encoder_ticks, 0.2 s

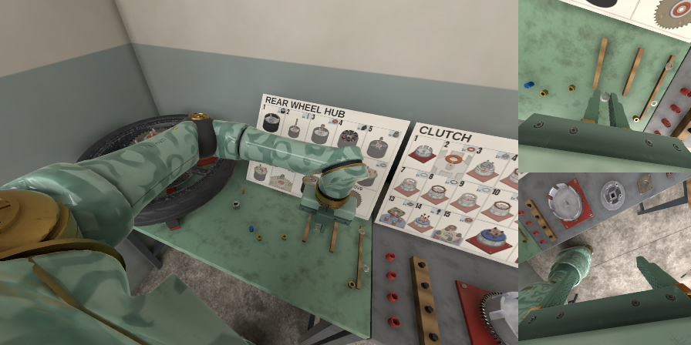R joints 30 137 -22 114 161 -93 29, 314 -477 341, 1 1 -100, 1 -100 -1, 110. L joints 83 25 -87 103 -140 109 55, 450 70 76, 1 0 -100, 21 -98 0, 17. Torso joints 292. Base. Head 35 45. Camera 151 47 530, 58 41 -71, 57 -82 0
2388,3605,1795,3342,3875,985,2376,110,2998,2331,1059,3225,454,3288,2679,17,292,0,0,2048,2445,2559

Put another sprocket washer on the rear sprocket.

2388,3605,1796,3343,3874,985,2377,110,3019,2452,1066,3296,488,3292,2628,9,292,0,0,2048,2444,2560
